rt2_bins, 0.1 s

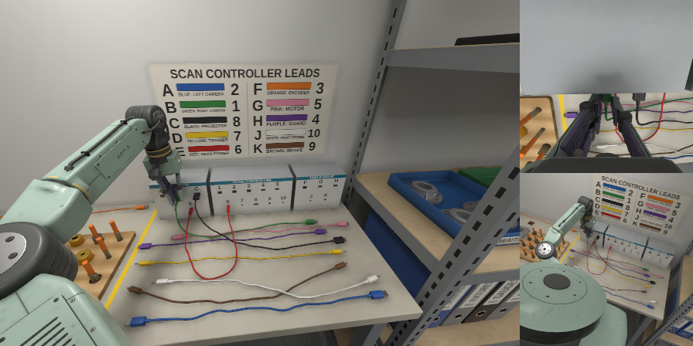R 794 192 110, 4 -9 -100, 0 -100 9, 15. Base. Camera 246 -10 490, 86 -10 -49, -11 -99 0

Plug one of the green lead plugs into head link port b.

0 128 128 128 128 128 128 202 128 128 128
